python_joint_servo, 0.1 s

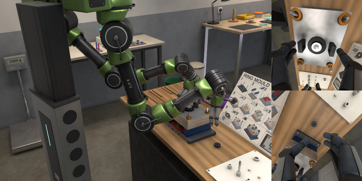R joints 42 7 118 38 -103 129, 432 -451 973, 0 0 -100, -91 -42 0, 36, tips 0 -27 145, 12 26 147, -12 26 146. L joints -53 36 74 -21 -81 -145, 486 -260 973, -8 2 -100, 96 -27 -8, 111, tips 0 65 146, 12 -64 147, -12 -64 147. Torso joints 661. Base. Camera -516 -1028 1611, 59 70 -41, 75 -66 -5
right.servo_j([0.737, 0.117, 2.056, 0.657, -1.796, 2.248])
right.gripper.move(0.036)
right.move_thumb(0.000, -0.027, 0.145)
right.move_index(0.012, 0.026, 0.147)
right.move_middle(-0.012, 0.026, 0.146)
left.servo_j([-0.921, 0.625, 1.295, -0.362, -1.416, -2.528])
left.gripper.move(0.111)
left.move_thumb(0.000, 0.065, 0.146)
left.move_index(0.012, -0.064, 0.147)
left.move_middle(-0.012, -0.064, 0.147)
torso.move(0.661)
base.move(0.000, 0.000, 0.000)

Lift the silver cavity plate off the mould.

left.servo_j([-0.921, 0.616, 1.287, -0.365, -1.398, -2.518])
left.gripper.move(0.112)
